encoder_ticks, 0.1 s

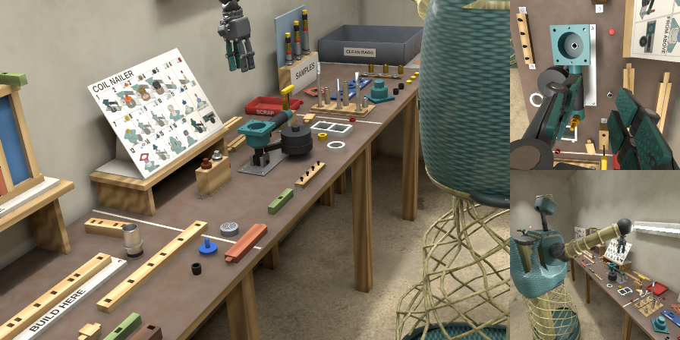R joints 135 53 40 98 118 79 -24, 728 -401 322, -8 3 -100, 80 -59 -8, 44. Torso joints 653. Base. Camera 274 1486 845, 21 -88 -42, -98 -19 -9
3581,2647,2502,3167,3389,2944,1781,44,653,0,0,2048

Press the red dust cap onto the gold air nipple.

3526,2611,2551,3145,3375,2954,1511,44,653,0,0,2048
